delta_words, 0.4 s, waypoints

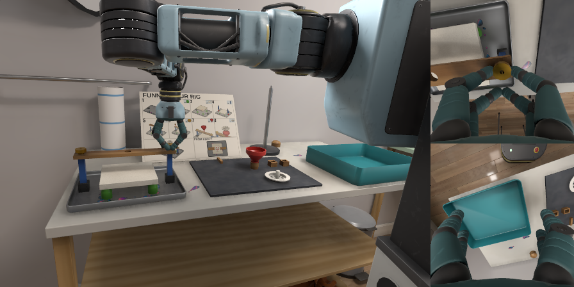R 573 49 847, 0 100 0, -100 0 -3, 112, tips 19 -66 131, 19 66 131, -19 66 131, -19 -66 131. L -125 204 711, 0 100 0, 97 0 22, 21, tips 19 18 131, 19 -19 131, -19 -7 127, -19 7 127. Base. Camera 338, 1 26 97, 100 -6 0

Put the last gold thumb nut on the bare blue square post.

R right 0 tipaway 0 L left 18 down 1 away 5 cw 59 close 14t500492497i500514495m500501500r500499499 B500500500
